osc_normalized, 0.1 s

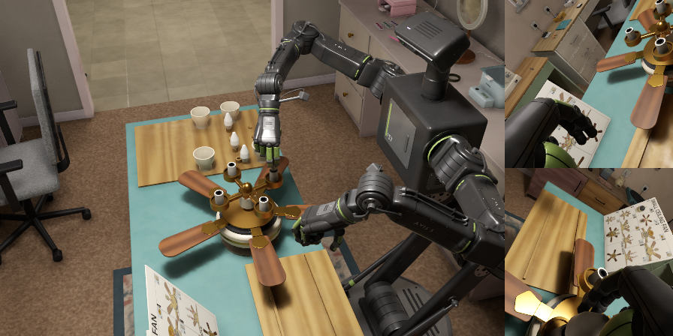R 433 -88 274, 0 0 -100, 29 96 -1, 26, tips 15 24 124, 24 65 125, 6 65 125, -9 40 60, -21 39 54. L 433 346 368, 0 -1 -100, -82 57 0, 49, tips 15 -15 124, 24 -78 125, 6 -79 126, -9 -40 66, -22 -39 60. Base. Camera 709 1088 1220, -14 -77 -63, -98 21 -4

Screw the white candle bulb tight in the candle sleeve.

[0.002, 0.002, 0.000, 0.010, 0.000, -0.215, 0.77, 0.000, 0.000, 0.000, 0.000, 0.000, 0.000, 0.000, 0.000, 0.000, -0.006, 0.005, -0.009, 0.000, 0.000, 0.000, 0.000, 0.003, -0.001, 0.000, 0.000, 0.000, -0.01, 0.000, 0.000, 0.000, 0.000, 0.000, 0.000, 0.000, 0.000, 0.000, 0.000, 0.000, 0.000, 0.000, 0.000, 0.000, 0.000, 0.000, 0.000]
